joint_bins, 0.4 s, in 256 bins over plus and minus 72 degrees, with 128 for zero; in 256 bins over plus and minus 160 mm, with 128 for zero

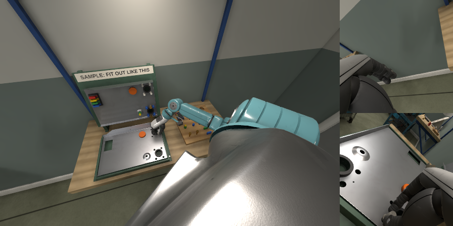R joints 2 40 -3 98 71 -67 -53, 394 -316 47, 2 3 -100, 57 82 4, 0, tips 15 35 124, 16 56 125, 7 45 62. L joints 11 65 -5 144 49 -88 49, 362 302 255, 0 0 -100, -100 0 0, 96, tips 15 12 123, 21 -106 124, 4 -106 125. Torso joints 435. Base. Head -50 46. Camera 84 -61 633, 45 -53 -72, -76 -65 0

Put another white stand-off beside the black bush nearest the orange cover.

128 127 127 126 128 129 127 0 128 128 128 128 128 128 128 128 128 128 128 128 128 128 128 128 255 128 128 128 128 128 128 128 128 128 128 128 128 128 128 128
